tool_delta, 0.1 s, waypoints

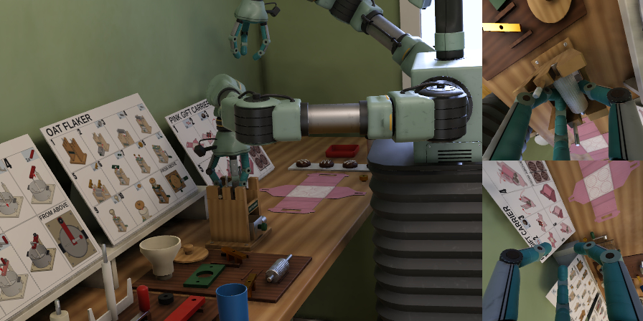R -8 249 2171, -22 97 9, 18 13 -98, 42, tips 0 -29 147, 25 15 147, -25 15 147. L -63 538 1832, 0 100 -1, -92 0 39, 19, tips 0 35 147, 8 -6 143, -3 -6 145. Base. Camera 670, -2 25 97, 100 9 0

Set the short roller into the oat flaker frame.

R500500500500500500499t500500500i500500500m500500500 L500500503499499499486t500482495i489507492m515513488 B500500500
